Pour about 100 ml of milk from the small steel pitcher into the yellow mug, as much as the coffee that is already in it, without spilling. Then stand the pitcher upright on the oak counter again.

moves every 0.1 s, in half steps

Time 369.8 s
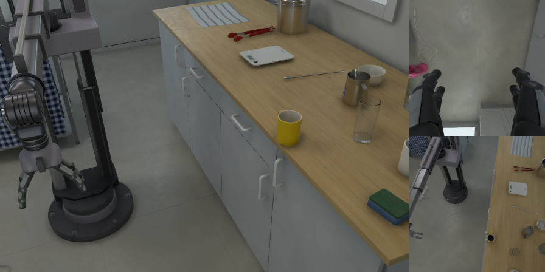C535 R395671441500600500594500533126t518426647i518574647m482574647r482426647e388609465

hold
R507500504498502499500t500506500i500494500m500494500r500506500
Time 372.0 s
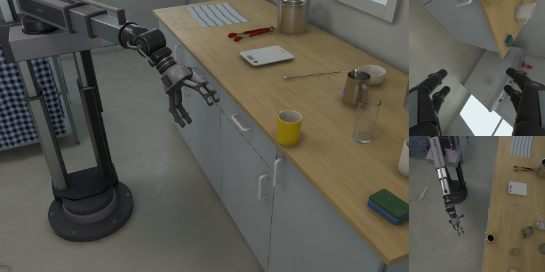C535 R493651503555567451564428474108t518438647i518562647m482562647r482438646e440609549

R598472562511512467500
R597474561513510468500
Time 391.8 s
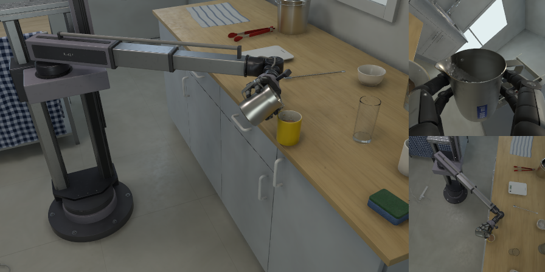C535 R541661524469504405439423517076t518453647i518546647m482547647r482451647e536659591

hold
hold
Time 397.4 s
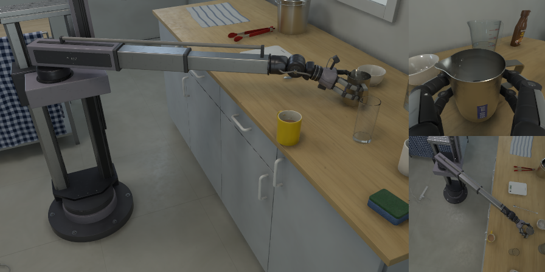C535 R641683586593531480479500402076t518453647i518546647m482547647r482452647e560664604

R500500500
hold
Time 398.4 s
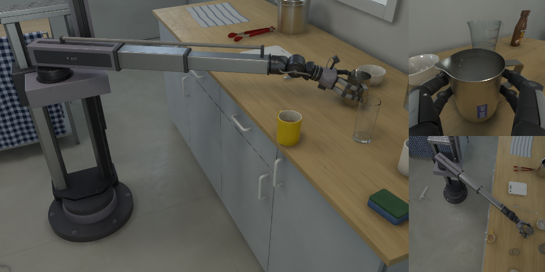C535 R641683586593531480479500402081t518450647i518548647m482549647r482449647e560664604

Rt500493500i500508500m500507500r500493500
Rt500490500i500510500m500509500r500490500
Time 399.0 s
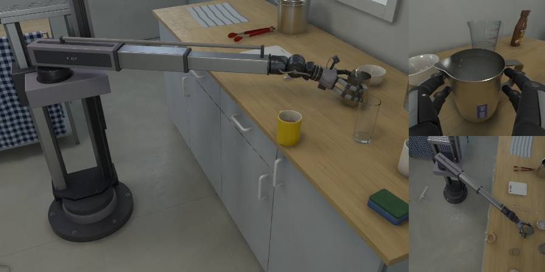C535 R641683586593531480479500402100t518442647i518558647m482558647r482441647e560664604

R497500501
R490500501
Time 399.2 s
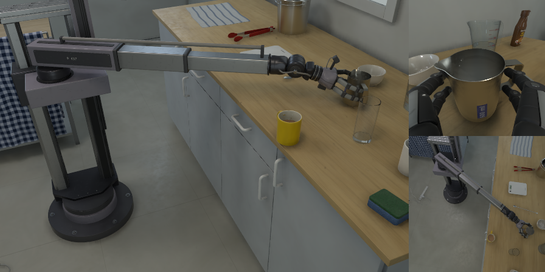C535 R641683586593531480479500402100t518442647i518558647m482558647r482441647e560664604

R478500504
R462500507
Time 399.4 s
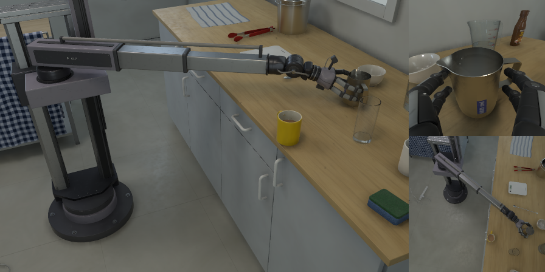C535 R640683586593531480479500402100t518442647i518558647m482558647r482442647e557664604

R449500511
R439500512
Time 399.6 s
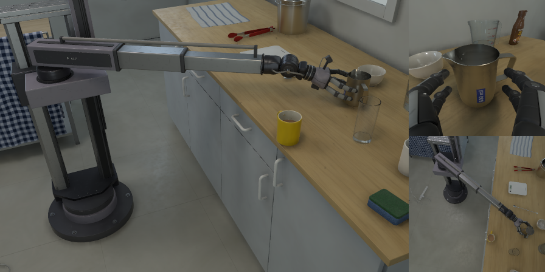C535 R633683587593531480479500402100t518442647i518558647m482558647r482442647e552664605

R433500514
R433500514
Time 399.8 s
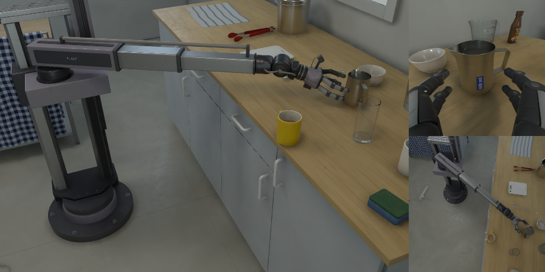C535 R626683589593531480479500402100t518442647i518558647m482558647r482442647e545664607

R435500515
R441500512
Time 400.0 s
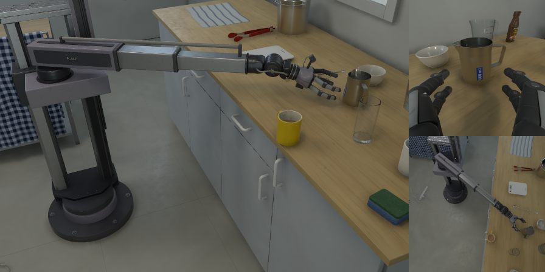C535 R620683590593531480479500402100t518442647i518558647m482558647r482442647e537664609

R451502510
R467502507
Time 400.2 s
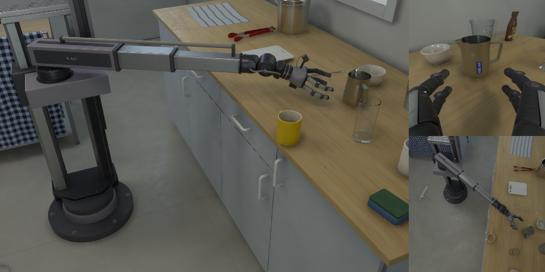C535 R614683591593531480479500402100t518442647i518558647m482558647r482442647e532664610

R482500504
hold
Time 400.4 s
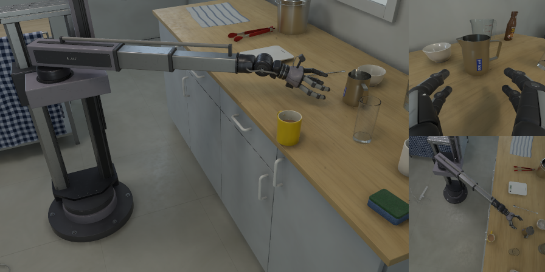C535 R611683592593531480479500402100t518442647i518558647m482558647r482442647e529664610

hold
hold
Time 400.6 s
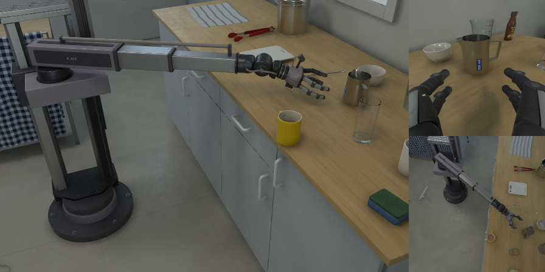C535 R611683592593531480479500402100t518442647i518558647m482558647r482442647e529664610

hold
hold
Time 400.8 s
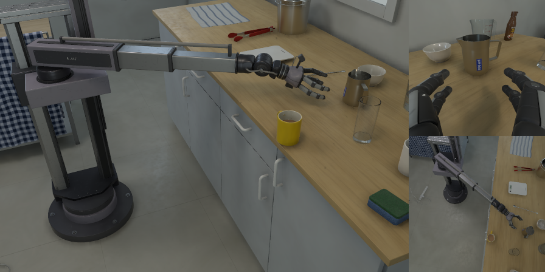C535 R611683592593531480479500402100t518442647i518558647m482558647r482442647e529664610

hold
R500502500
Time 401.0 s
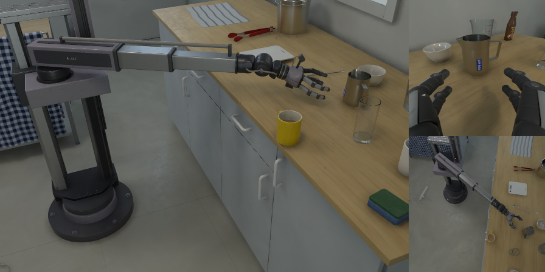C535 R611683592593531480479500402100t518442647i518558647m482558647r482442647e529664610

hold
hold
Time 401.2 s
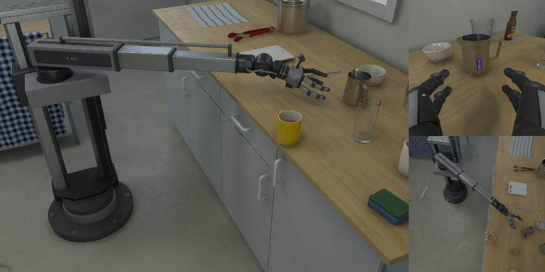C535 R611683592593532480479500402100t518442647i518558647m482558647r482442647e529664610

hold
hold
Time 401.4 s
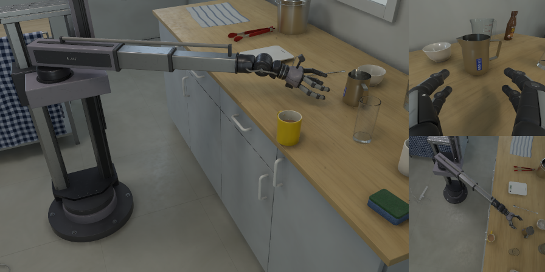C535 R611683592593532480479500402100t518442647i518558647m482558647r482442647e529664610

hold
hold
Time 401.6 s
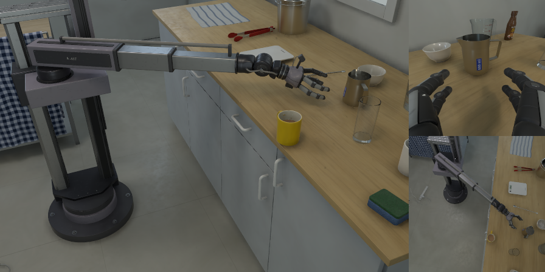C535 R611683592593532480479500402100t518442647i518558647m482558647r482442647e529664610

hold
hold
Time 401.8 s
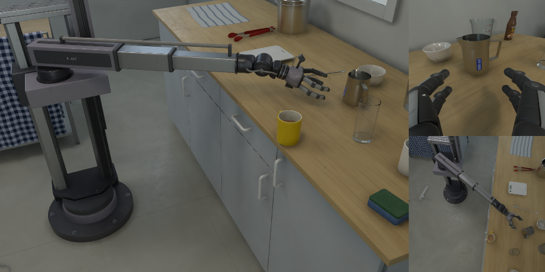C535 R611683592593532480479500402100t518442647i518558647m482558647r482442647e529664610

hold
hold
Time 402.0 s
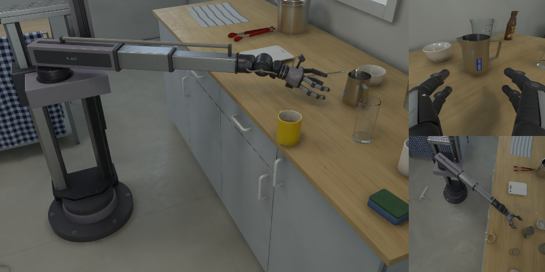C535 R611683592593532480479500402100t518442647i518558647m482558647r482442647e529664610

hold
hold
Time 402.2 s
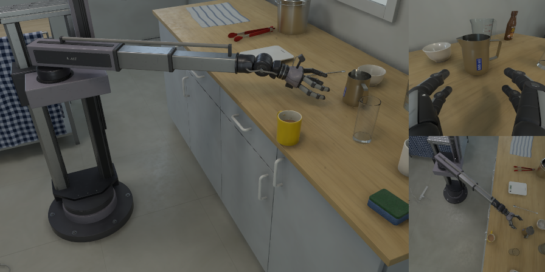C535 R611683592593532480479500402100t518442647i518558647m482558647r482442647e529664610

hold
hold
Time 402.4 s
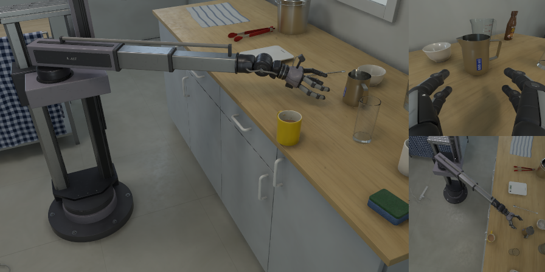C535 R611683592593532480479500402100t518442647i518558647m482558647r482442647e529664610

done
